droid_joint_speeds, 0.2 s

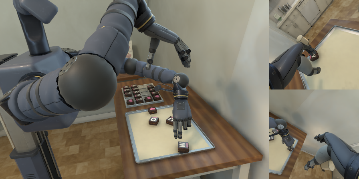R joints 116 42 -76 111 -96 99 -113, 489 -141 408, 0 0 -100, 100 0 0, 96, tips 15 -12 123, 21 106 124, 4 106 125, -13 107 122, -28 104 102. L joints 73 15 -82 68 105 -66 -59, 548 -35 64, -1 0 -100, 23 97 0, 52, tips 15 -13 124, 23 -81 126, 7 -81 126, -10 -40 66, -22 -39 60. Torso joints 719. Camera 374 -742 601, 1 91 -41, 99 -5 -10

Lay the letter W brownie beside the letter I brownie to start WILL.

[0.01, -0.02, 0.00, -0.01, 0.00, 0.01, 0.01, 0.00, 0.000, 0.000, 0.000, 0.000, 0.000, 0.000, 0.000, 0.000, 0.000, 0.000, 0.000, 0.000, 0.000, 0.000, 0.000, 0.01, -0.56, -0.01, -0.66, 0.06, -0.05, -0.29, 0.45, 0.000, 0.000, 0.000, 0.000, 0.000, 0.000, 0.000, 0.000, 0.000, 0.000, 0.000, 0.000, 0.000, 0.000, 0.000, -0.001]
